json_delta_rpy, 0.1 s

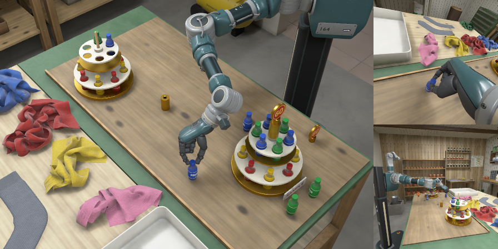R 635 -450 99, 33 5 -94, 14 -99 0, 6, tips 15 31 124, 16 60 125, 6 44 70, -10 40 62, -21 39 56. Base. Camera 1482 -382 1193, -67 -7 -74, -10 100 0

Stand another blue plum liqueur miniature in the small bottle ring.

{"arm": {"position": {"x": -9.3, "y": -9.6, "z": 13.9}, "grip": 0.00, "middle": {"middle_x": 0.0, "middle_y": 0.1, "middle_z": -1.2}, "ring": {"ring_x": 0.0, "ring_y": -0.1, "ring_z": -1.3}}}
